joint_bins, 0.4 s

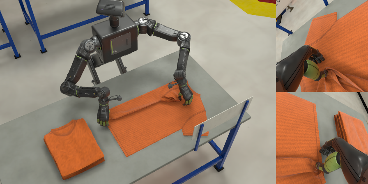R joints 37 49 -33 110 37 -101 68, 476 -315 29, -15 12 -98, 80 -56 -19, 31, tips 15 24 124, 21 70 125, 4 70 125, -12 71 121, -28 72 109. L joints 87 37 -99 80 -112 65 -120, 595 206 29, -20 -3 -98, -97 -16 20, 30, tips 15 -24 125, 21 -70 125, 4 -70 126, -12 -70 122, -28 -72 109. Torso joints 353. Base. Camera 1598 -709 1721, -56 31 -77, 50 86 -1

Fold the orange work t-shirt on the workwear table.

127 129 126 128 119 134 128 95 128 128 128 128 128 128 128 128 128 128 128 128 128 128 128 127 128 127 128 118 122 133 95 128 129 128 128 127 128 128 127 128 128 127 128 128 127 128 128 128 128 128
